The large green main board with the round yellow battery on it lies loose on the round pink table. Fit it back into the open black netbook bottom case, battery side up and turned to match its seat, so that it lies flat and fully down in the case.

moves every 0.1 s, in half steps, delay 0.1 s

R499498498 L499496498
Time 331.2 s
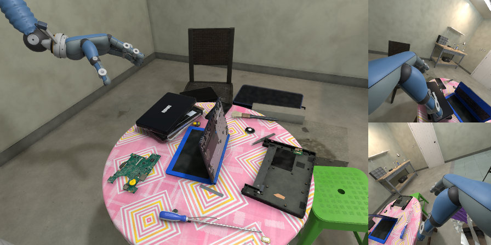C539 R473600258527557578593504465153t526483696i537667699m507668700r478668694e446467188 L435591453571559461444513418154t526517696i537333699m507332700r478331694e322464466

L498496499
R498500499
R498504499e501508504 Le506504498
R497508497e501512504
R499512496e501516504 Le503504495
R499516496e501518504 L499494496e501504496
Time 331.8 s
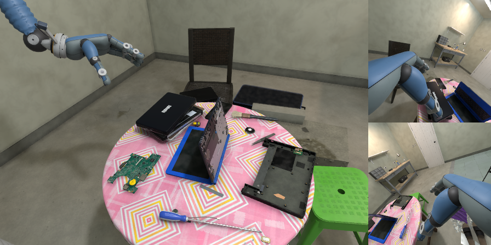C539 R473601258527557577593504465153t526483696i537667699m507668700r478668694e446468188 L435591453571559461444513418154t526517696i537333699m507332700r478331694e322464466

R499518498e501522504 Le500506494
R499524498e501526504 Le498506494
R498526499e501530504 Le498508492
R498530499e501534504 L499494498e496508493
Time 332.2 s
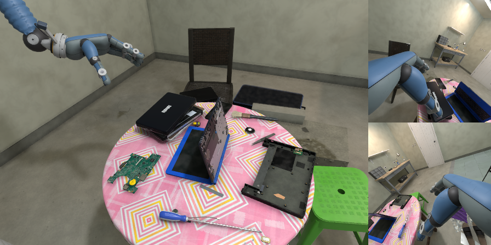C539 R473605258527557578593504465153t526483696i537667699m507668700r478668694e446471188 L435591453571559461444513418154t526517696i537333699m507332700r478331694e321464465

R497532497e501536504 Le495508491
R499536496e501538504 Le495508489
R499540496e501542504 Le494510487
R499542498e501544504 Le492512488
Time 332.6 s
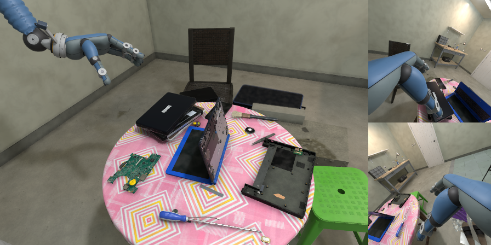C539 R473611258527557578593504465153t526483696i537667699m507668700r478668694e446477188 L435590453571559461444512418154t526517696i537333699m507332700r478331694e319465464

R499544498e501548504 Le492512486
R499546498e502548506 Le489512484
R498550499e502552506 Le489514482
R498552499e502554506 Le488514480
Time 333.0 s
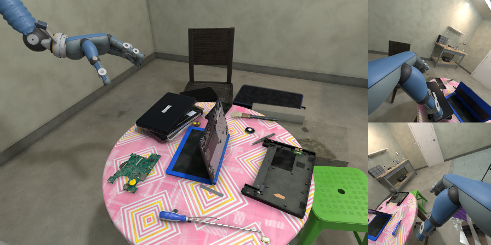C539 R473619258527557578593504465153t526483696i537667699m507668700r478668694e446485188 L435590453571559461444512418154t526517696i537333699m507332700r478331694e316466461

R498552499e501556504 Le488514480
R499554496e503556503 Le488516480
R499554496e503558503 Le488516480
R499556496e504560505 Le486518481
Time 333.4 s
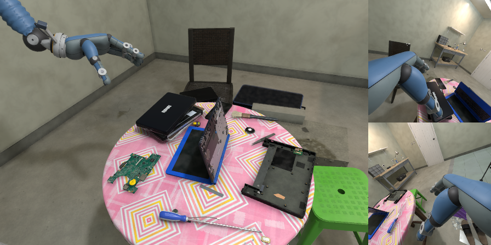C539 R473628258527557578593504465153t526483696i537667699m507668700r478668694e446494188 L435590453571559461444512418154t526517696i537333699m507332700r478331694e313467457

R499558498e504562505 Le486518481
R499556498e504560505 L499496496e486518479
R499554498e504558505 Le486520479
R499550498e501552504 Le486520479
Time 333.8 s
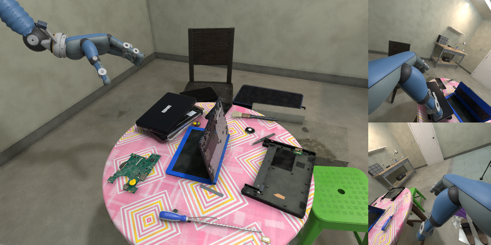C539 R473638258527557578593504465153t526483696i537667699m507668700r478668694e446504188 L435590453571559461444512418154t526517696i537333698m507332700r478331694e310469454

R498548499e501550504 Le486520479
R498546499e501548504 L499496498e486522479
R498548499e501550504 Le484524480
R499548498e501552504 Le483524478
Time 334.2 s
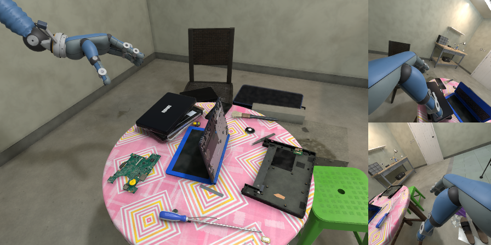C539 R473647258527557578593504465153t526483696i537667699m507668700r478668694e446513188 L435590453571559461444512418154t526517696i537333699m507332700r478331694e306471449

R499552498e501554504 Le483526478
R499550498e501554504 Le481526478
R499550498e501552504 Le481528478
R499548498e501550504 L499496498e481528478
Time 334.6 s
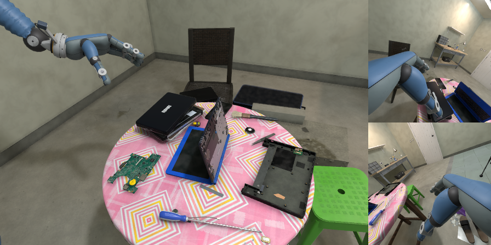C539 R473656258527557578593504465153t526483696i537667699m507668700r478668694e446522188 L435590453571559461444512418154t526517696i537333698m507332700r478331694e301475445

R499548498e501550504 Le487526475
R498546499e501550504 Le497520468
R498544499e501548504 Le513512457
R498542499e499546504 Le523506448
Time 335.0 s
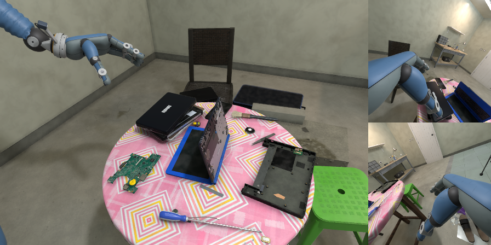C539 R473665258527557578593504465153t526483696i537667699m507668700r478668694e446532188 L435590453571559461444512418154t526517696i537333698m507332700r478331694e298479438

R499540498e499542502 Le530504444
R499538498e499540502 L499498498e532502445
R499534498e501538502 Le532502451
R498532499e501534504 Le532502458
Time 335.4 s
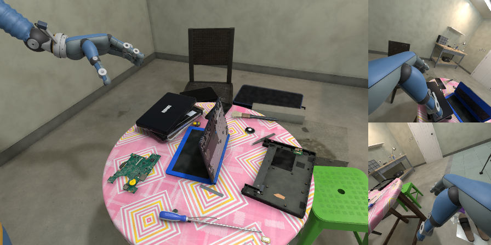C539 R473671257527557578593504465153t526483696i537667699m507668700r478668694e446537188 L435590453571559461444513418154t526517696i537333698m507332700r478331694e300479431

R498528499e501532504 Le529504463
R498524499e501528504 Le528504467
R499520498e501524504 Le525504472
R500516500e501520504 Le521506479
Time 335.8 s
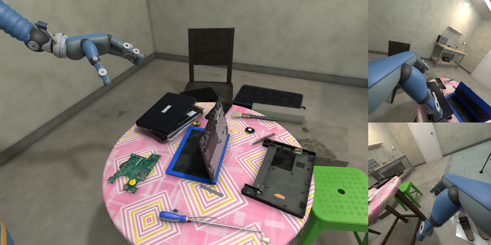C539 R473676257527557578593504465153t526483696i537667699m507668700r478668694e446543188 L435590453571559461444513418154t526517696i537333698m507332700r478331694e303479424

R500512500 L498498499e518506484
R498510501 Le516506489
hold
hold
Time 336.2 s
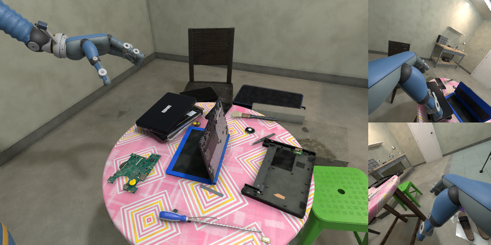C539 R473679258527557578593504465153t526483696i537667699m507668700r478668694e446545188 L435590453571559461444513418154t526517696i537333698m507332700r478331694e305479420

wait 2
Li499500500m500506500r500501500
R499498498 Li496500500m500537495r500525502
Li492500499m501580467r500568487
Li491500499m503580438r503596443
